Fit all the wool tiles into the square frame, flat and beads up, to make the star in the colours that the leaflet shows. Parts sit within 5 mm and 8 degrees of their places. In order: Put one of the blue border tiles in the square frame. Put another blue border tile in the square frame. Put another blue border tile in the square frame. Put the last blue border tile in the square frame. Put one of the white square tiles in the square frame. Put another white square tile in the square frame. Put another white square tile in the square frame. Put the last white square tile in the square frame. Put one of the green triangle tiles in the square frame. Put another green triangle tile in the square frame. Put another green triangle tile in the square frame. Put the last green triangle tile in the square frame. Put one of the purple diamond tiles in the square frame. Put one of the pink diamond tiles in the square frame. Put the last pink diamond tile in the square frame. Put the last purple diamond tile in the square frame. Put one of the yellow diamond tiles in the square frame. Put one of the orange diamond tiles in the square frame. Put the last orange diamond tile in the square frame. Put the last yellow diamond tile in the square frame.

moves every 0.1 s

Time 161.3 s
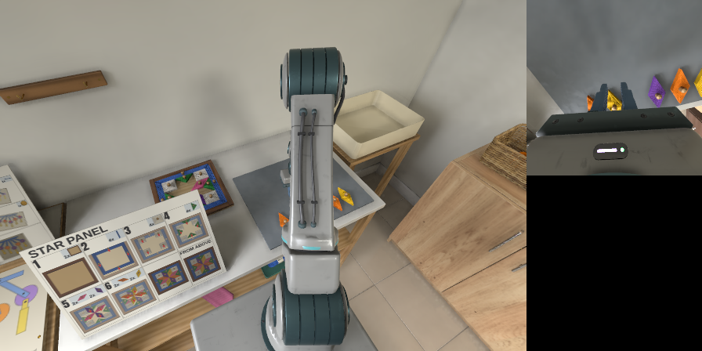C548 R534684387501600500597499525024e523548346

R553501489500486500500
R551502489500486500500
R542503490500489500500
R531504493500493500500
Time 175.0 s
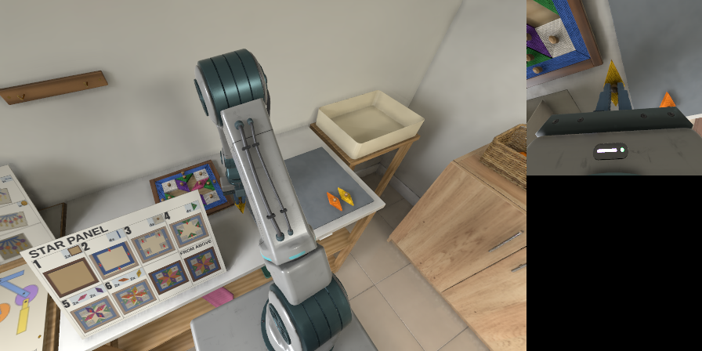C548 R477682379501600500597499525012e486547336

R445500509500506501500
R445500509500506500500
R445500509500505500500
R445500509500505501500
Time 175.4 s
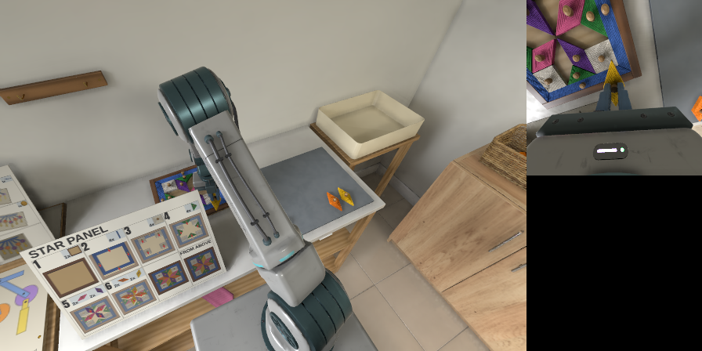C548 R454682383501600500598499517012e473553333

R446501510500506501500
R447503509500506500500
R456505507501504500500
R468506506501502500500
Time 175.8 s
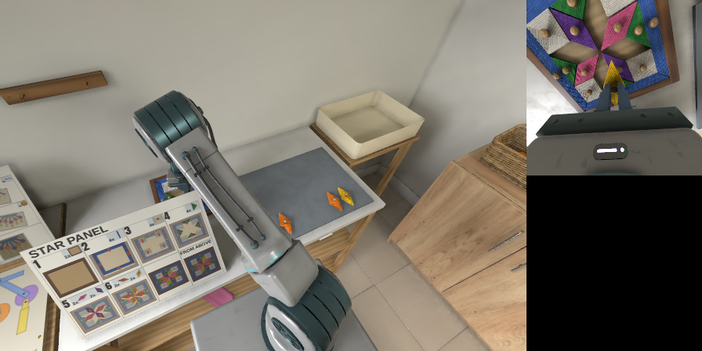C548 R433683386501600500600499510012e462562332

R483507504500501501500
R494509501
R499506500
hold
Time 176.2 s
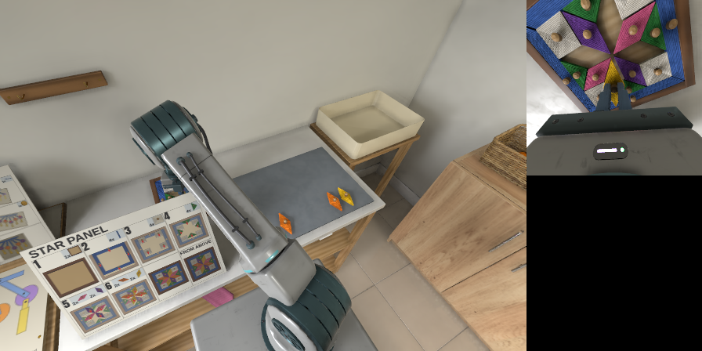C548 R428686387501600500600499509012e459566332

hold
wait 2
R501506500500500499500
R501512501
R500514501500501499500
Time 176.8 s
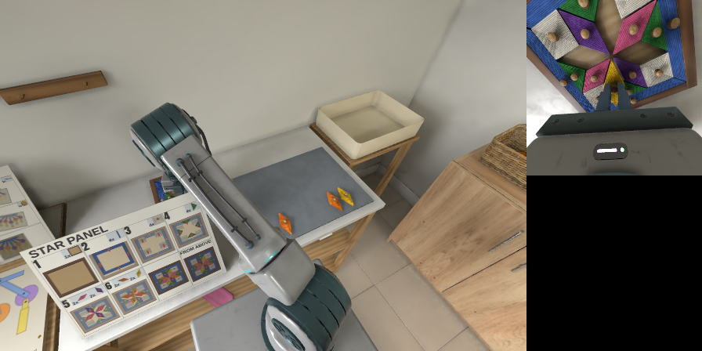C548 R428689387501600500600499509012e458568333

R500511500
R500508499
R500506500
R500504501
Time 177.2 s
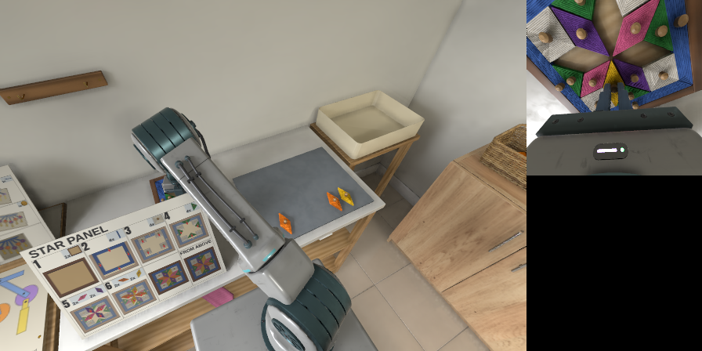C548 R428693387502600500600498508012e457571334

R501504500
hold
hold
hold
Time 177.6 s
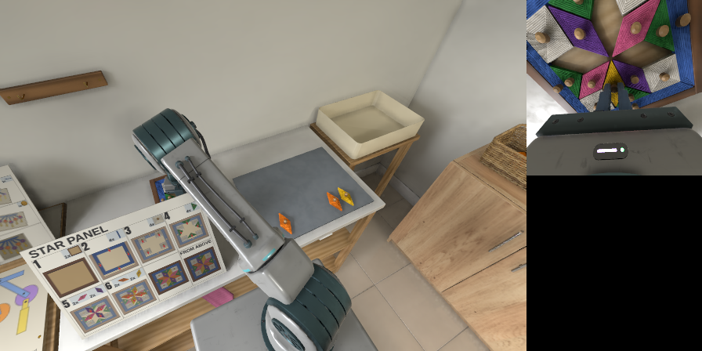C548 R428694387502600500600498508012e457571334

R500500500500500500512
hold
hold
hold
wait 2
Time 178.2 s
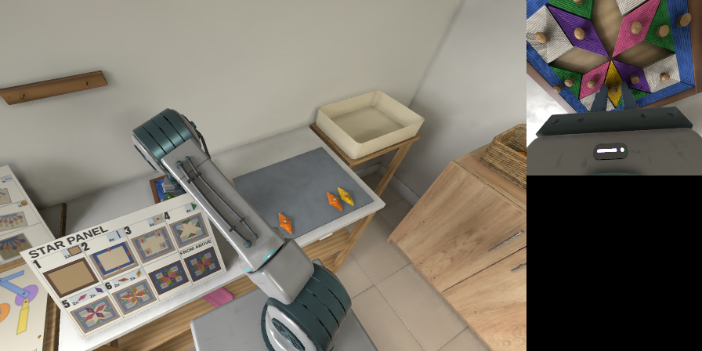C548 R428694387502600500600498508024e457572334

R500492500
R503484500
R515480496500498500500
R531481492500496500500
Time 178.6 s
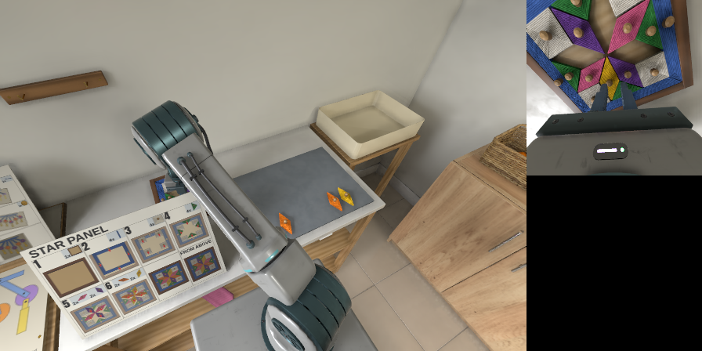C548 R432688386502600500600498510024e459567333

R544486489500495500500
R550492487500494500500
R553497486500494500500
R554498486500493500500
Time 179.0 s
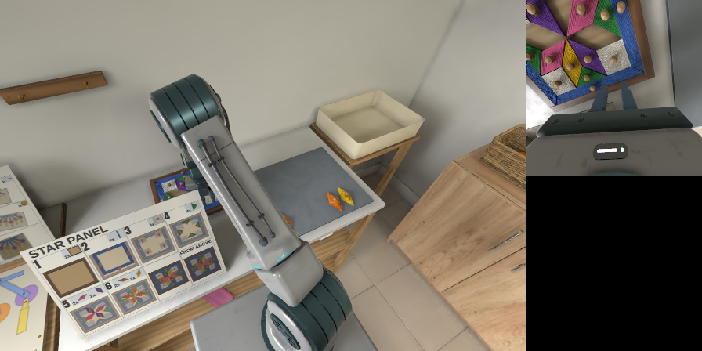C548 R453685381501600500598499518024e470555333

R554499486499493500500
R553500486499493499500
R553500487500494499500
R554500487500494500500
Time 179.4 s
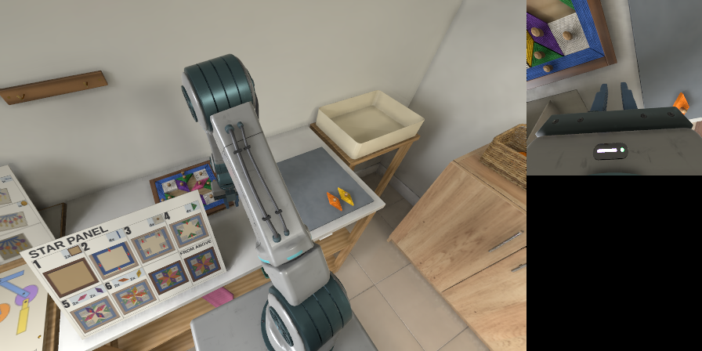C548 R476684375501600500596498528024e484548336

R554500486500493500500
R554500486499493500500
R553500486499493500500
R554500487500494500500
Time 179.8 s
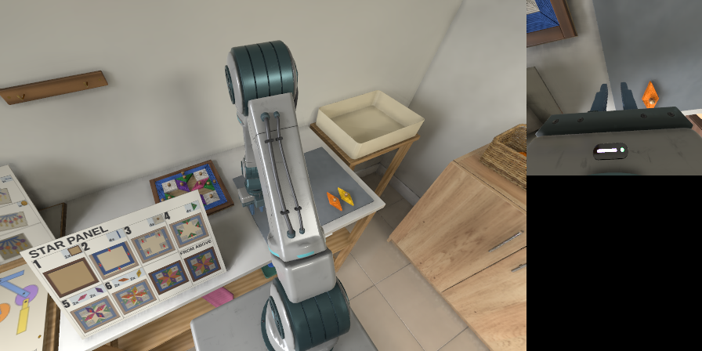C548 R499684369501600499593499538024e500544338

R554501487500494500500
R552502486500494500500
R543503489500495500500
R532504492500496499500
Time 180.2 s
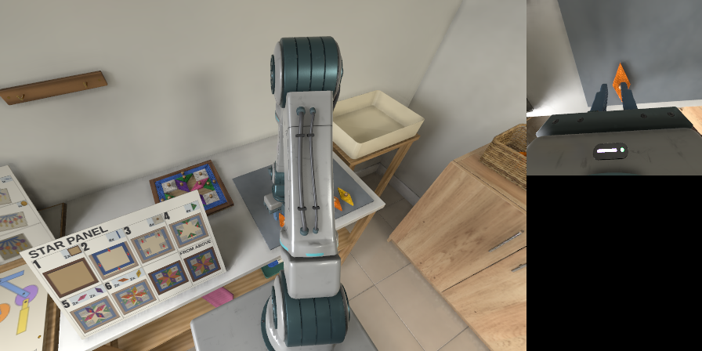C548 R518685364500600500589500545024e516542340

R518506495
R508508498
hold
hold
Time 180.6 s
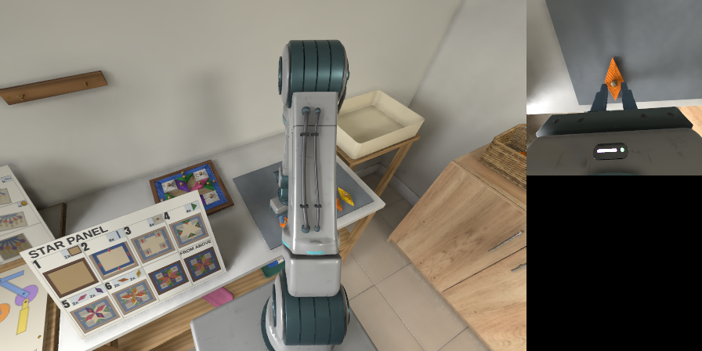C548 R522688362501600499589499546024e519544341

hold
hold
hold
R500506501500502500500
R500511500500503500500
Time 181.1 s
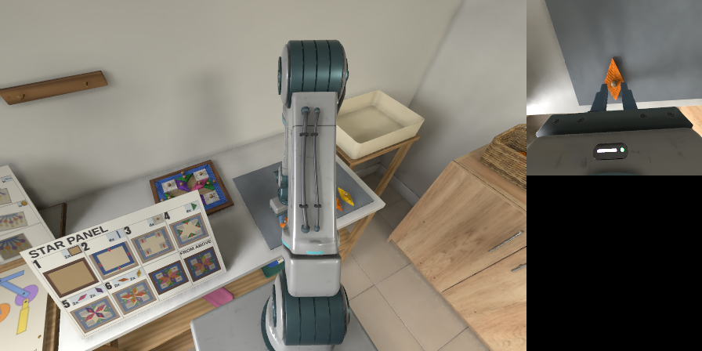C548 R522688363501600500589499545024e519544342

R500513500
R500510500
R500506500
hold
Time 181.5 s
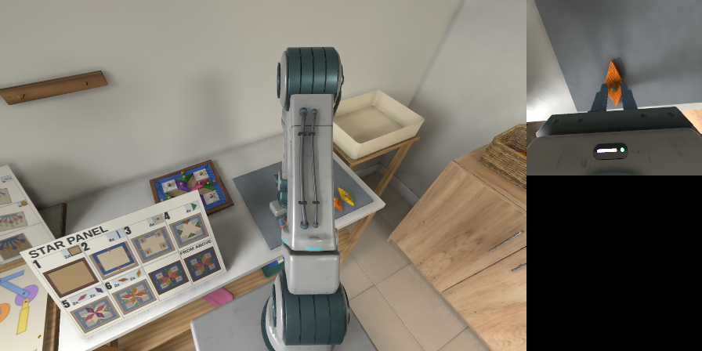C548 R522693363501600500590499543024e519548346

hold
hold
R500500500500500501476
hold
hold
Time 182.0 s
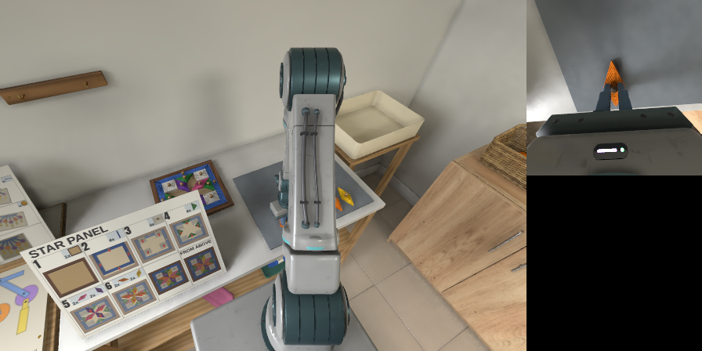C548 R522693363500600500590500543012e520548346

hold
hold
hold
R500492500
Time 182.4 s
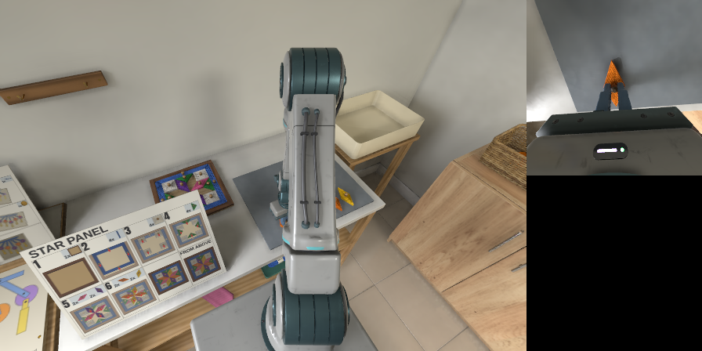C548 R522693363500600499590500543012e520548346

R498485501
R488479504500498499500
R476478508500494499500
R462482512500489500500
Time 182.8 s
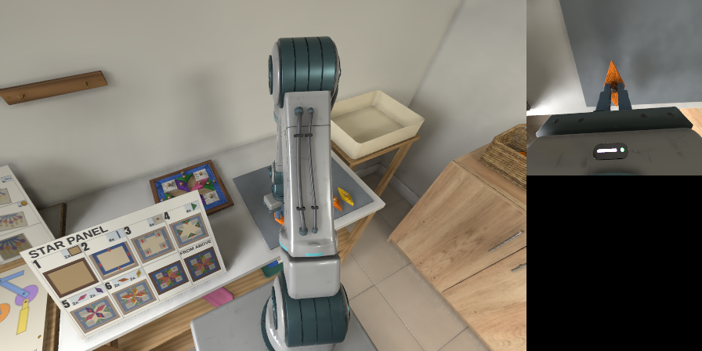C548 R515684365501600500587499549012e516542340

R454490515500485500500
R450495517500484500500
R449498517499484500500
R449499516500483501500
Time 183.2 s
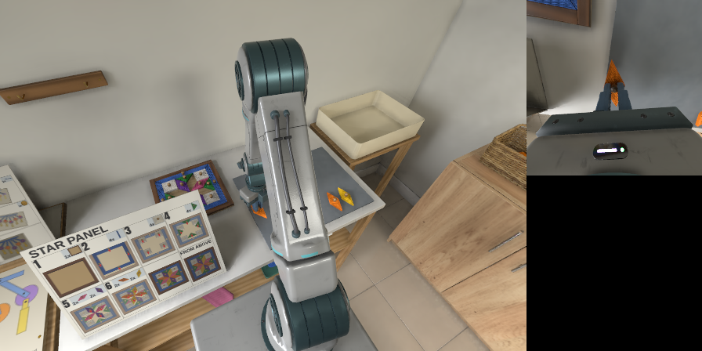C548 R494682372501600499574500568012e504542338

R449500517500483501500
R449500517500483500500e473511502
R449500517500484500500e473512502
R450500516501484501500
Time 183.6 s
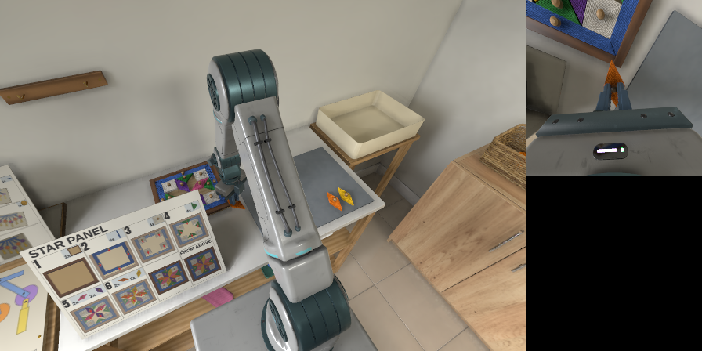C548 R473682380501600499555500584012e493547339

R450499517501483501500
R450499517500483500500
R449500516500484500500
R450500517500484501500
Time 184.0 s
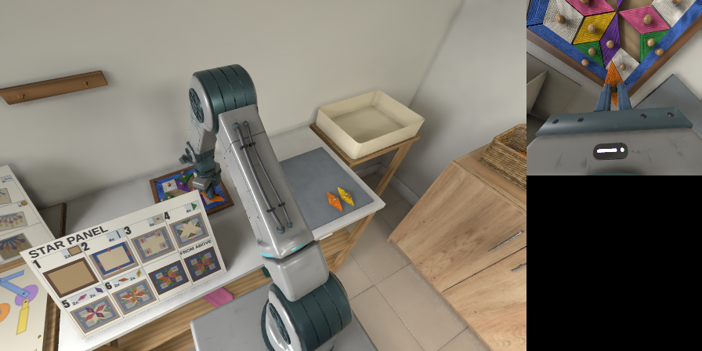C548 R451682387501600500533500594012e484554341

R450500517500484501500
R450500517501483500500
R449501516501483500500
R450501517500483501500
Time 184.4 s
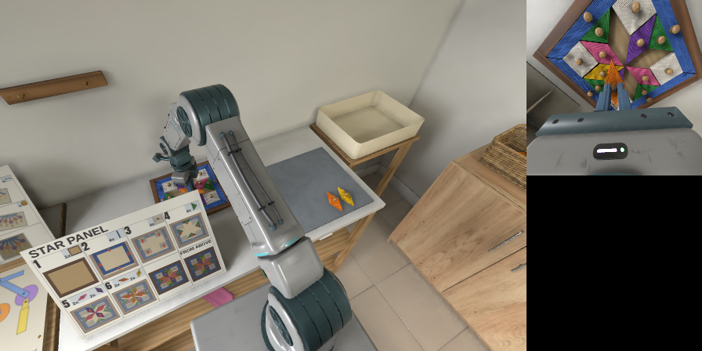C548 R430682394501600500508500600012e475564345

R452502517500484501500
R461504514501488500500
R470506509501493500500
R484508505500497501500
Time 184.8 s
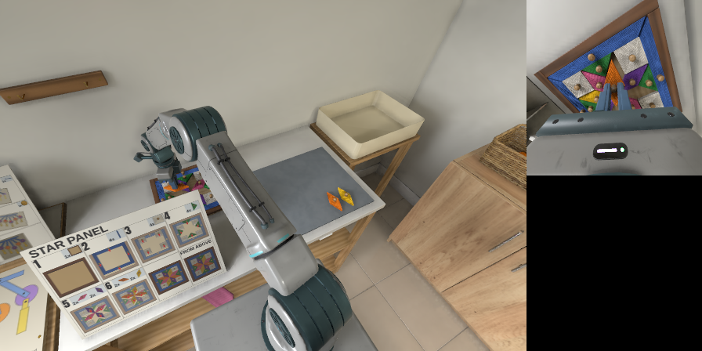C548 R414684399501600500493500600012e468577347

R495509503500499501500
hold
R500502500
R500500500
hold
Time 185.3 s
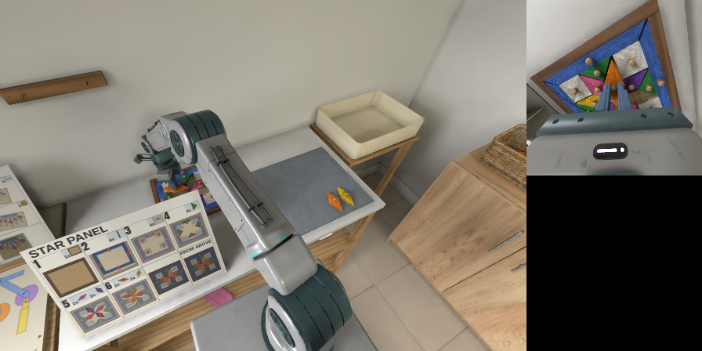C548 R414686399501600500492500600012e467580348

hold
hold
R500507499
R500513499
R500515499
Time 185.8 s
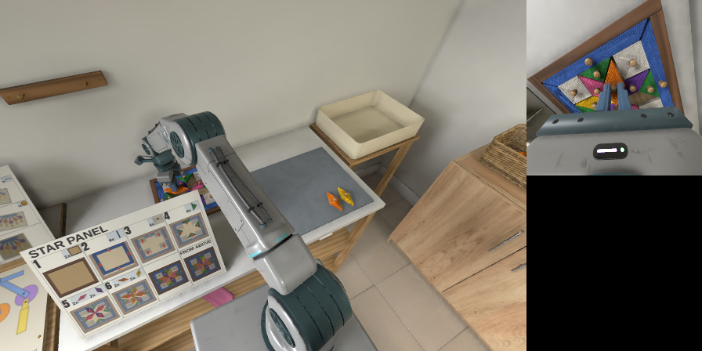C548 R414689399501600500493500600012e466581348

R500512500
R500509500
R500506500
R500504500
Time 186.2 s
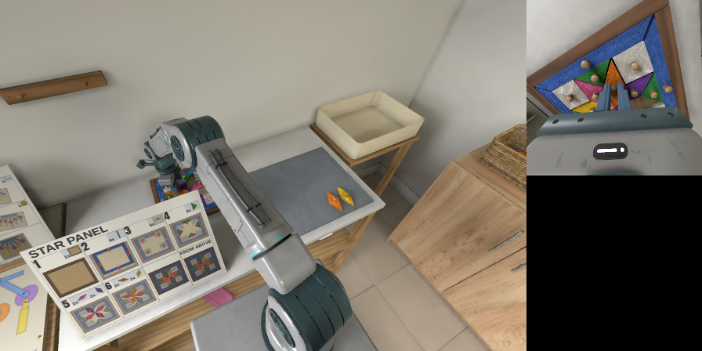C548 R414693399501600500493500600012e466584349

R500503500
hold
R500501500
hold
hold
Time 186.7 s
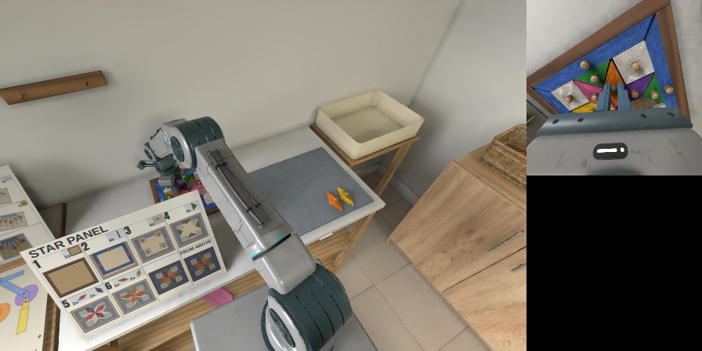C548 R414694399501600500493500600012e465585349

R500501500500499500513
hold
hold
hold
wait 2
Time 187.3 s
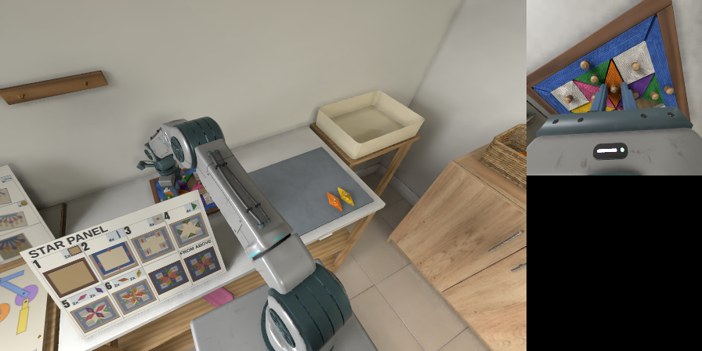C548 R414694399501600500492500600025e465585349

R500492500
R503483500500501500500
R516478499500503500500
R532479498500505500500
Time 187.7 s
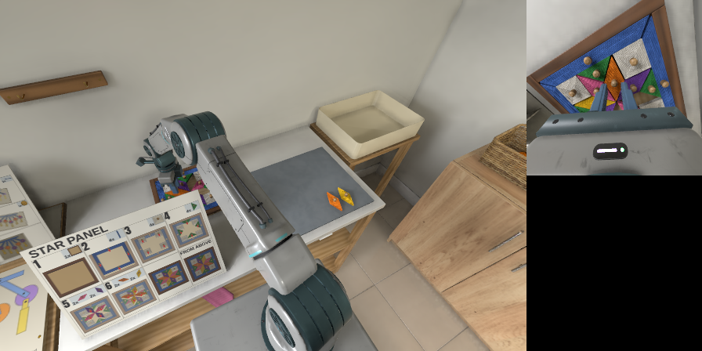C548 R416689399501600500494500600025e468579348

R546484497500509500500
R553491496500511500500
R556496496500512500500
R556499496500513500500
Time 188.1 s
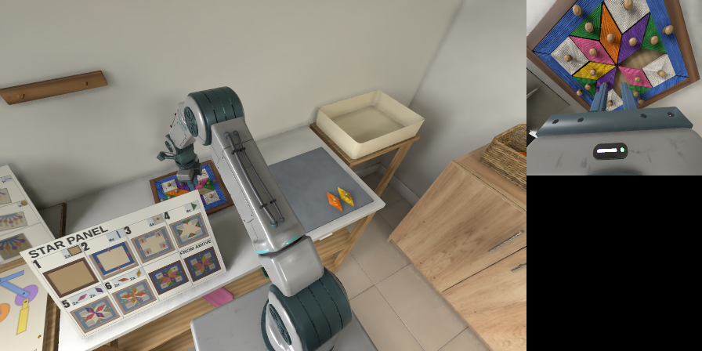C548 R437684397500600501508499600025e479565348

R557500496499513499500
R557500496499512499500
R556500497500512500500
R557499496500513500500
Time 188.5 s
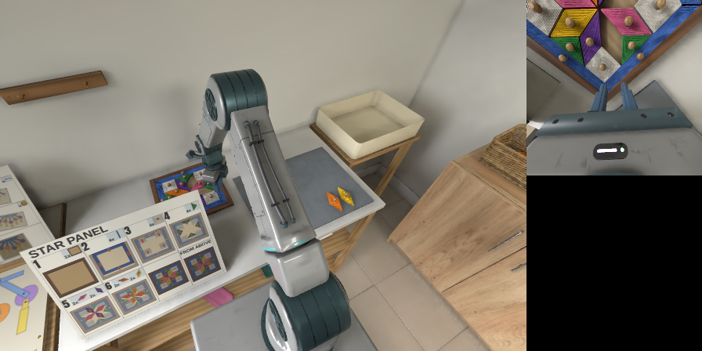C548 R461684396501600500527500596025e490557347

R557500496500513500500
R556500496500512500500
R557500496499512499500
R557500496499512499500
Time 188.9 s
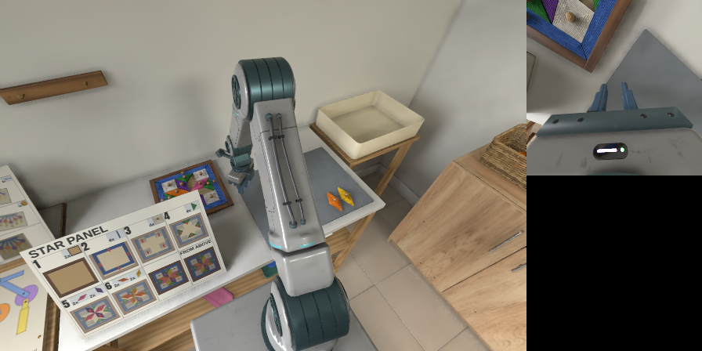C548 R485684394501600500544500590025e502552347

R556500497500512500500
R557500496500513500500
R557500496500513500500
R557500496500512500500
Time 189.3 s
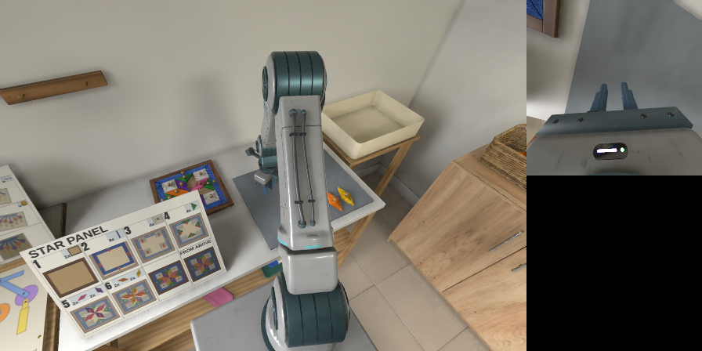C548 R509684392501600500560500580025e515550347

R557500496500512500500
R557500496500513499500
R556500496500513499500
R556500496500512500500
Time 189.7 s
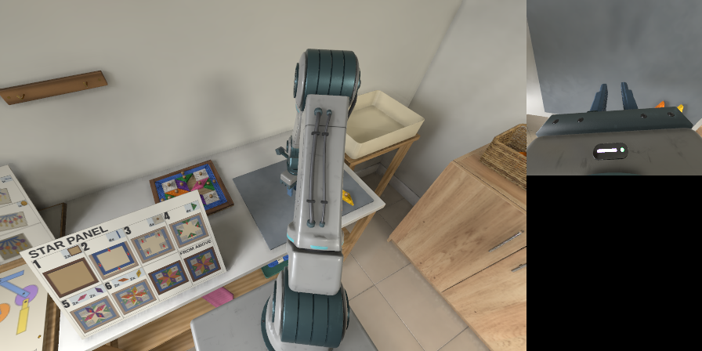C548 R533684390501600500574499568025e528549346

R557500496500512500500
R557500496500513500500
R557501496500513500500e527506498
R555502496500512500500e526507498
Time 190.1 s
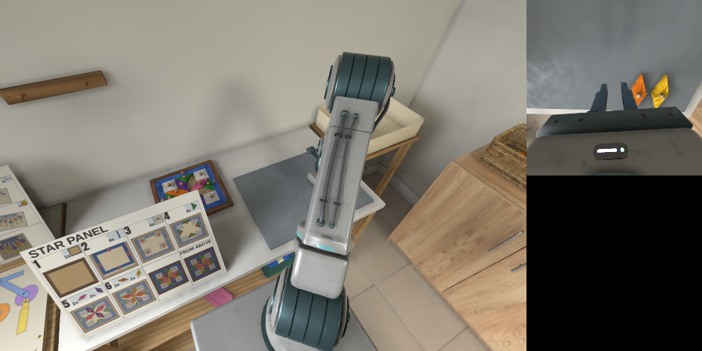C548 R557684388500600500585500553025e542550345

R546503497500509500500
R534504498500506500500
R519506499500503499500
R507508500
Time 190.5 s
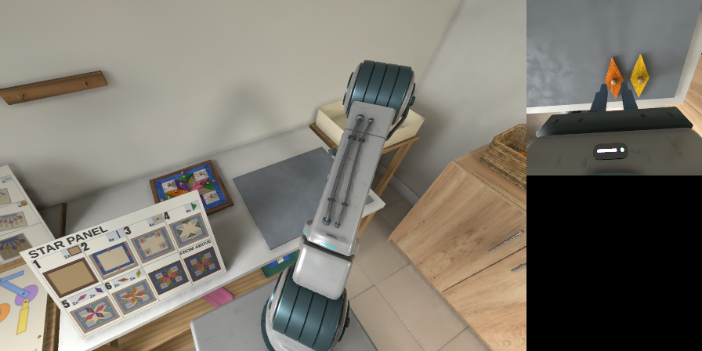C548 R572686387500600500590500544025e550553344

R501505500
R500502500
hold
hold
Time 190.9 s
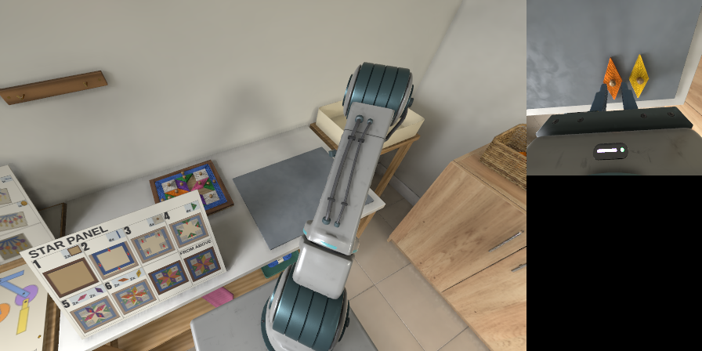C548 R572687387501600500590499544025e550554345

hold
hold
R499506499500501500500
R497512499
R498514499
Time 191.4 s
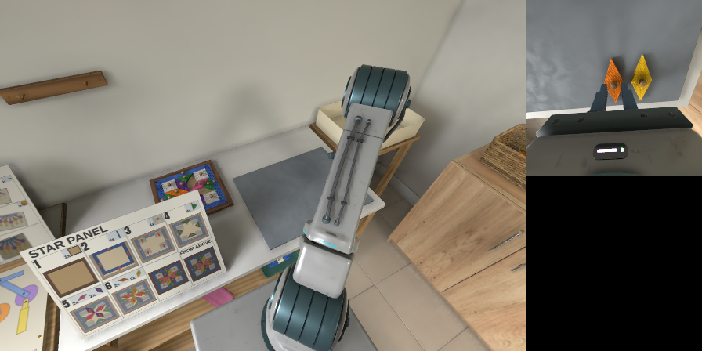C548 R572690387501600500590499543025e550556346

R499511500
R500507500
hold
hold
hold
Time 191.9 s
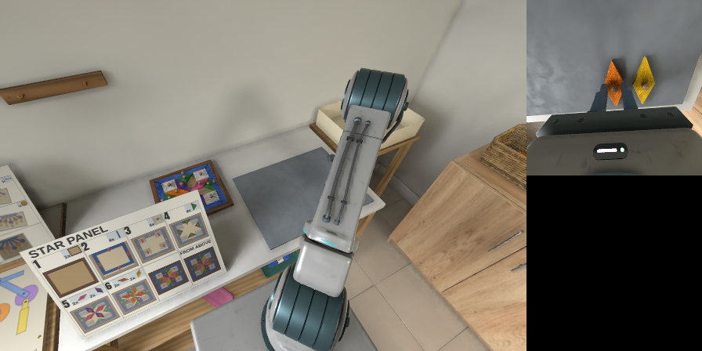C548 R572693387501600500590499543025e551558348

R500500500500500500476
hold
hold
hold
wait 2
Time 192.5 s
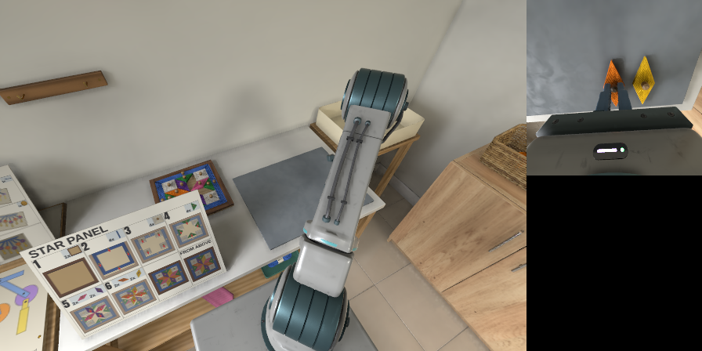C548 R572693387501600500590499543012e551558348

R500492499
R498484500
R487478501500497500500
R472478503499494500500
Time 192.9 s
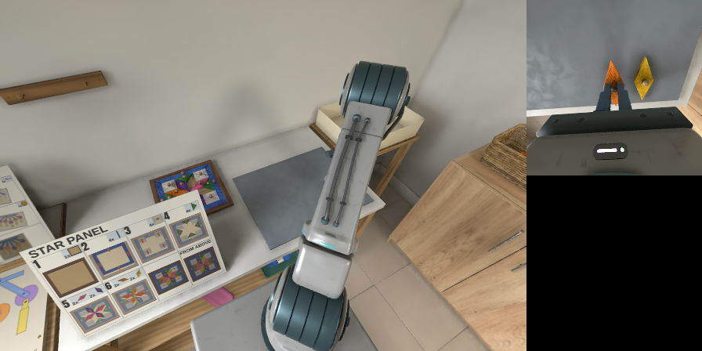C548 R568686387501600500589499546012e548554345

R457482505500490500500
R448489505500487500500
R444495505500485500500
R443498506499485501500
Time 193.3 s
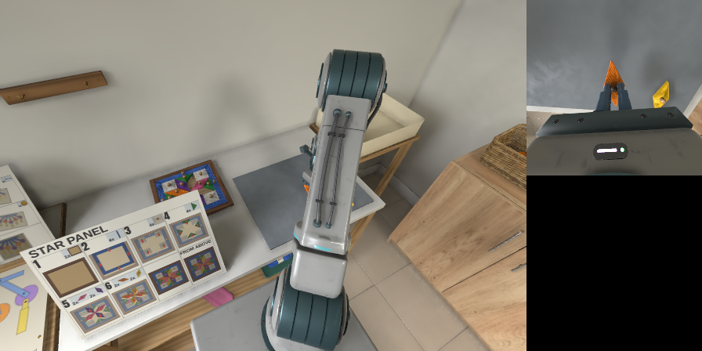C548 R546682390501600500578499562012e537549344

R443500506499485501500
R444500506500485500500
R444500506501485500500
R444500506500485500500
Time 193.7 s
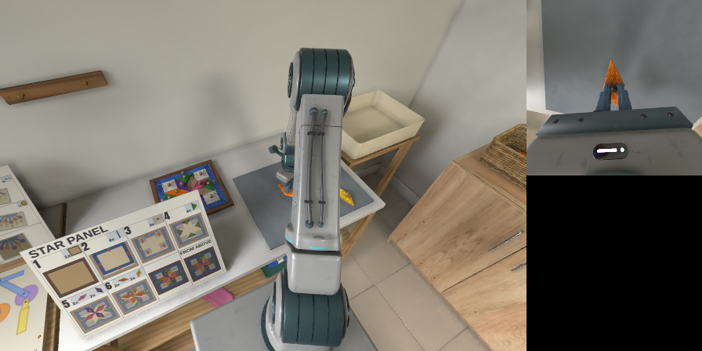C548 R523682392501600500563500578012e524548346

R444500506500485501500
R444500506500485501500
R444500505500485500500
R444499505500485500500
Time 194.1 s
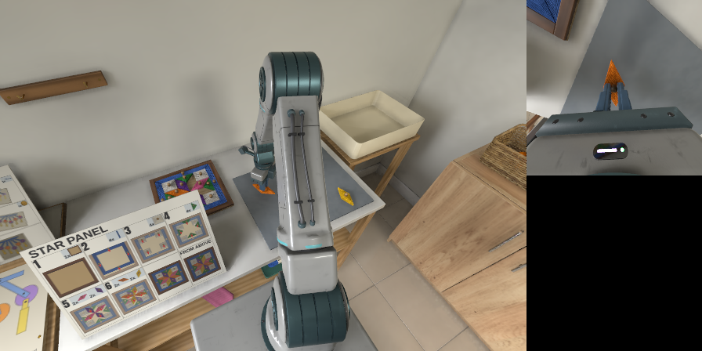C548 R499682395501600499544500590012e512550347

R443500505500485500500
R444500505500486500500
R444500506501486500500
R444499506501485501500
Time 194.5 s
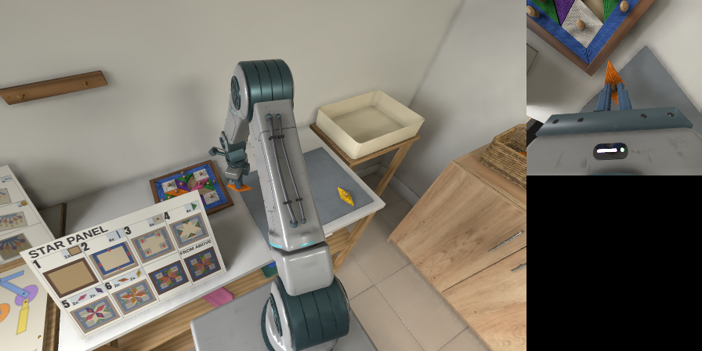C548 R475682397501600500524500597012e500554348

R444500506500485501500
R445500506500485500500
R444501505500485500500
R446502505500486500500
